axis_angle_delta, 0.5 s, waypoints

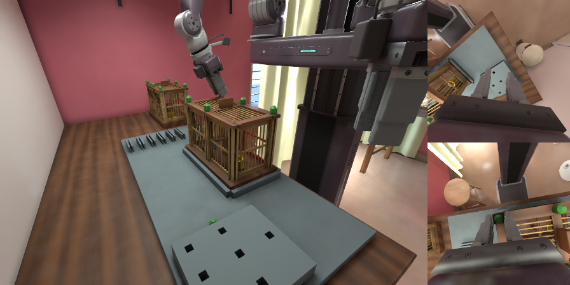R 281 -161 1005, -46 0 -89, 0 100 0, 27. L 366 340 1045, 1 0 -100, 71 71 0, 34. Base. Camera 650 434 1137, -45 -79 -43, -86 51 -3

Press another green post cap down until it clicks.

right position: -0.1 0.0 0.6; rotation: -0.07 -1.00 0.00 3.3; gripper: 2.6
left position: 0.0 0.0 0.0
base: 0.1 -0.1 0.0
